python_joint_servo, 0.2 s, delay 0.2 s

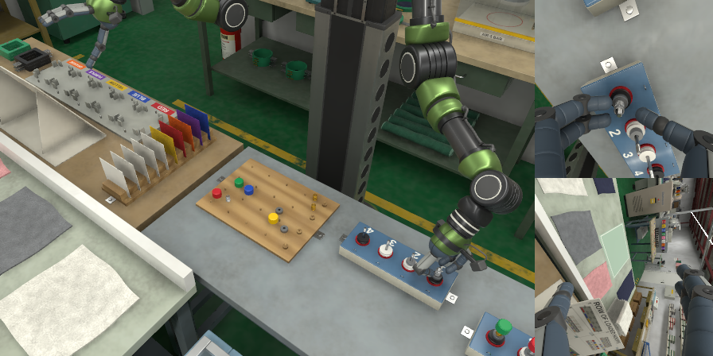R joints 14 15 117 0 -109 0, 649 -362 402, 87 -22 -44, 43 -11 90, 126, tips 0 -75 146, 12 74 147, -12 74 147. L joints 50 20 61 40 -76 94, 466 567 59, 0 0 -100, 88 -48 0, 26, tips 0 22 129, 12 -21 130, -12 -21 130. Torso joints 819. Base. Camera 1138 626 897, -56 -45 -69, -61 79 -1
right.servo_j([0.247, 0.270, 2.049, 0.002, -1.898, -0.002])
right.gripper.move(0.126)
right.move_thumb(0.000, -0.075, 0.146)
right.move_index(0.012, 0.074, 0.147)
right.move_middle(-0.012, 0.074, 0.147)
left.servo_j([0.868, 0.351, 1.072, 0.706, -1.324, 1.634])
left.gripper.move(0.026)
left.move_thumb(0.000, 0.022, 0.129)
left.move_index(0.012, -0.021, 0.130)
left.move_middle(-0.012, -0.021, 0.130)
torso.move(0.819)
base.move(0.000, 0.000, 0.000)

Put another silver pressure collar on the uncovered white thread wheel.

left.servo_j([0.760, 0.207, 1.396, 0.659, -1.365, 1.877])
left.move_middle(-0.012, -0.021, 0.131)
